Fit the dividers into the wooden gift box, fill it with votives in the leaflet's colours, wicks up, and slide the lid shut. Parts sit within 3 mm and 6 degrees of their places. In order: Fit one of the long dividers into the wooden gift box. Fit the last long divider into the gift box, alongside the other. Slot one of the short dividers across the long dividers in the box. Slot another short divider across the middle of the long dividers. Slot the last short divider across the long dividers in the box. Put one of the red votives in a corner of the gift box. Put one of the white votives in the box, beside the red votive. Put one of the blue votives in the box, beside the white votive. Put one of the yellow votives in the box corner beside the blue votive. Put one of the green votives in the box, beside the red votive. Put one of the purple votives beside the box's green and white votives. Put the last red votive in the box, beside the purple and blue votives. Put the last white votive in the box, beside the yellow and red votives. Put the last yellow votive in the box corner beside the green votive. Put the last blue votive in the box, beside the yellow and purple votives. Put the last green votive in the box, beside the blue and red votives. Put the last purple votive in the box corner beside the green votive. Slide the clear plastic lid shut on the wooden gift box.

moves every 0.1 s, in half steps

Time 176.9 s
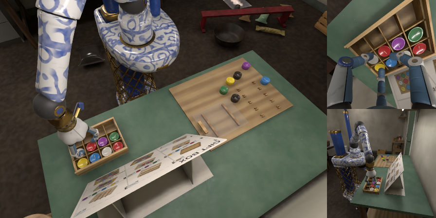C558 R430665315501600497581498441043t500470646i526515646m474515646e454545366

R592486547500514500500
R597490550502514499500
R597492550502514499500t500499500
R597494550501514498500
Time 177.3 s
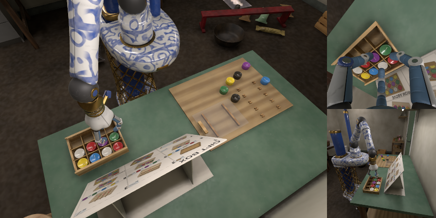C558 R450663326500600497574498433044t500470646i526515646m474515646e466536372

R597494550501514498500
R596496548502512499500
R599496549502512499500
R599496549501514498500
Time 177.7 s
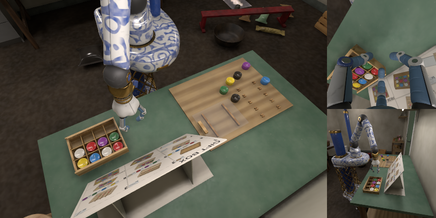C558 R471662337500600498567498426044t500469646i526515646m474515646e477530379

R594496549501514498500
R595498550502514499500
R597500550502514499500e563490534
R599498549501514498500
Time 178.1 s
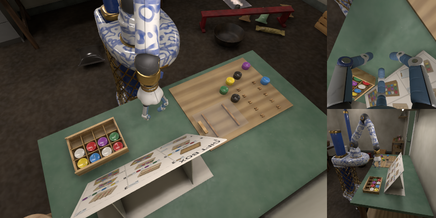C558 R491662348500600498559498419044t500469646i526515646m474515646e490527386

R596498548501512498500
R594498549502512499500
R597498550502514499500
R599498549499514498500
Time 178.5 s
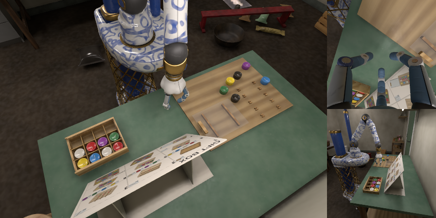C558 R512662359500600499550499414044t500469646i526515646m474515646e502526395

R597500550499514498500
R595500550502514499500
R597500550502514499500
R597500550499514498500
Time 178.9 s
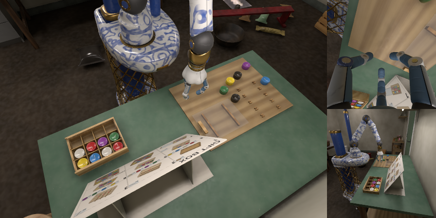C558 R532662370500600499541499409044t500469646i526515646m474515646e513527405

R596498548499512498500
R597500550501512498500
R597500550501514498500e547520551
R597500550500514500500e546522554
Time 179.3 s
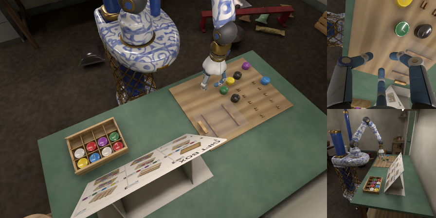C558 R553662381500600499531499405044t500469646i526515646m474515646e523530416

R597502550500514500500e542526546
R594504549499514498500e539528543
R587504544501512498500e536528540
R578504541501512498500e532528535
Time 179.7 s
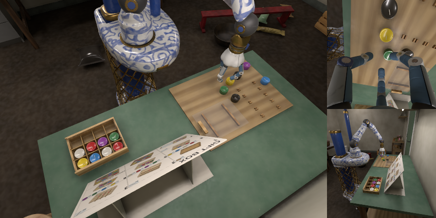C558 R572663392499600500522500402044t500469646i526515646m474515646e531537426

R565506534499514498500e526526526
R549506526499514498500e520522519
R529506515501510498500
R514506506
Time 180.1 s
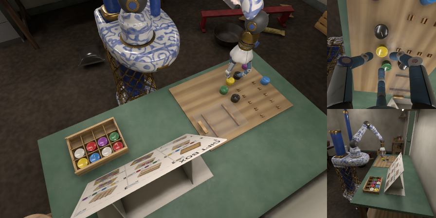C558 R581664397500600500513500401044t500469646i526515646m474515646e536542431

R507504502499502498500
hold
hold
hold
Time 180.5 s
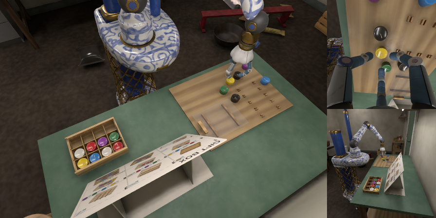C558 R582665397500600500513499401044t500469646i526515646m474515646e537542431

hold
hold
R498518499t500499500i502501500m498501500
R497538497
R499548496
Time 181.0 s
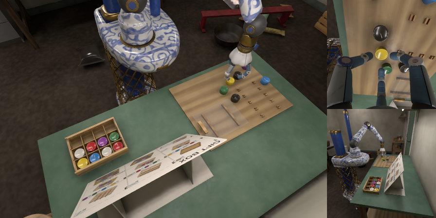C558 R581669397500600500512499401046t500469646i527516646m473515646e538544430

R500546500
R500534500500500500500
R500522500
hold
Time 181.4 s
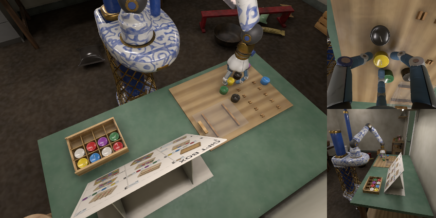C558 R582676397500600500512500401048t500468646i528516646m472516646e542549428

hold
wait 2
Rt500502500i499499500m502499500
Rt500504500i497498500m504498500
hold
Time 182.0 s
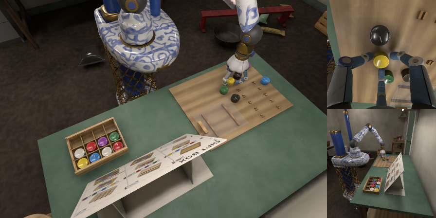C558 R582676397500600500512500401043t500471646i526515646m474515646e542549428

Rt500504500i497498500m504498500
Rt500504500i497498500m504498500
Ri497498500
Rt500501500i498499500m503498499
Rt500509496i488493495m513492494
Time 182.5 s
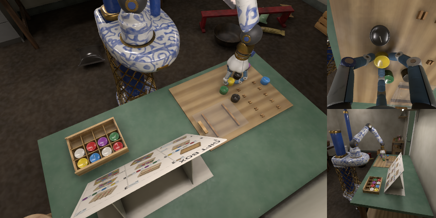C558 R582676397500600500512500401036t500474646i524513646m477513647e542549428

R500498500t500516493i479488489m522487488
R500488500t500517492i478488488
R496474499t500516493i479489489
R484462494502502499500i480489490
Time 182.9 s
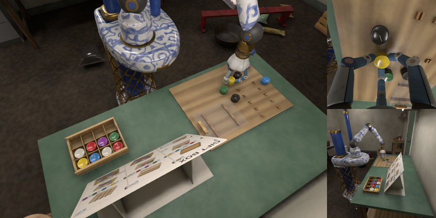C558 R581674397500600500512500401032t500476645i522512645m479512645e541547428

R467454486502506499500
R439460475502508501500t500516493i479489489
R415470463502510501500i479488489m521488489
R403480456504510501500
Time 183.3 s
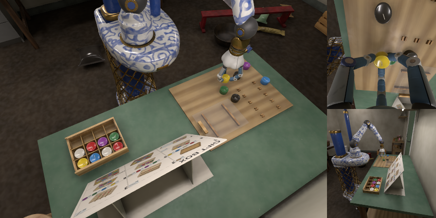C558 R570666391501600501507501400032t500476645i522512645m479512645e533538425

R400486455504510501500
R398490456504510501500
R399492457502510501500e461476463
R398494456502510501500e463480463
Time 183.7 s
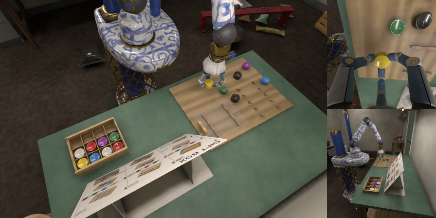C558 R548663382501600504500504400032t500476645i522512645m480512645e523531415

R398494456502510501500e462484459
R398494456504510501500
R399496457504510501500
R399498457502510501500
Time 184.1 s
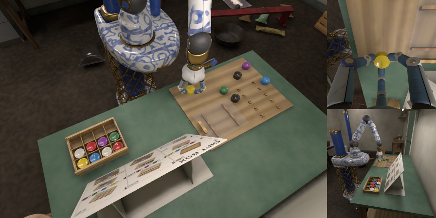C558 R527662372502600506492506400032t500476645i522512645m480512645e513527405

R398498456503510503500
R398498456502510501500
R400498455502510501500
R398500456502510501500
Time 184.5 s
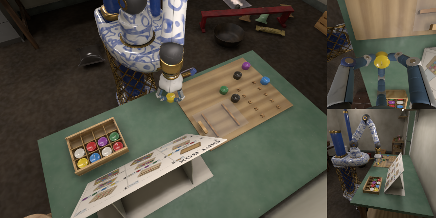C558 R505661362502600508485508401032t500476645i522512645m480512645e504527395

R398500456504510501500
R398500456502510501500
R399500457502510501500e470516459
R399500457502510501500m520488489
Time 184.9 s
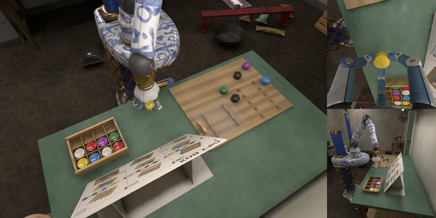C558 R484662352503599510478511403032t500476645i522512645m480512645e496529385

R398500456502510501500
R398502456502510501500
R401504457502510501500
R406504460502510501500
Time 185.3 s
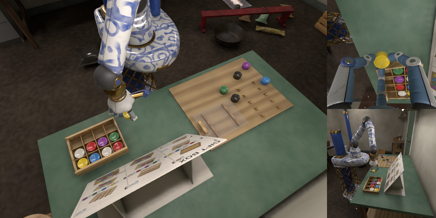C558 R462662342504599513470513405032t500476645i522512645m480512645e487535375

R415506463502508501500
R432508471502508501500
R450508478502510501500
R470508488501508502500
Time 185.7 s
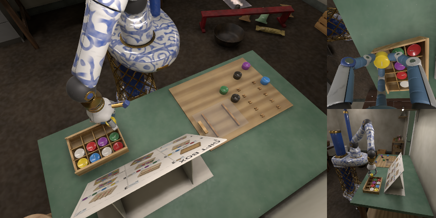C558 R447664335505599515464516408032t500476645i522512645m480512645e480541367

R486508494500504500500
R495504497500502500500
R499502498
hold
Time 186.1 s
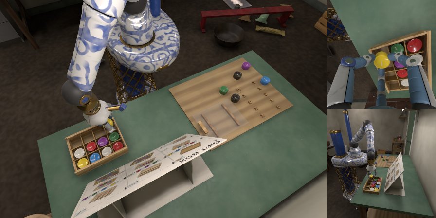C558 R445665334505599515462516409032t500476645i522512645m480512645e479542366

hold
R497506503498500501500
R495516505
R497524505
